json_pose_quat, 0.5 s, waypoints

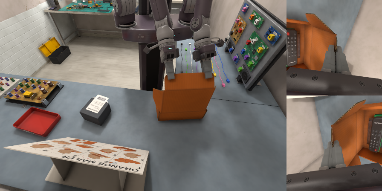R 469 13 274, 71 10 -70, -70 0 -71, 2. L 470 177 272, 69 14 -71, 71 0 70, 6. Base. Camera 913 -120 659, -66 2 -75, 4 100 -2
{"right": {"position": [0.469, 0.013, 0.274], "rotation": [0.306, -0.666, 0.637, -0.239], "gripper": 0.002}, "left": {"position": [0.470, 0.177, 0.272], "rotation": [0.222, 0.633, 0.672, 0.312], "gripper": 0.006}, "base": [0.000, 0.000, 0.000]}

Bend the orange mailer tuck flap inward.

{"right": {"position": [0.479, 0.010, 0.284], "rotation": [0.245, -0.681, 0.663, -0.189], "gripper": 0.078}, "left": {"position": [0.479, 0.179, 0.281], "rotation": [0.160, 0.659, 0.688, 0.259], "gripper": 0.085}}
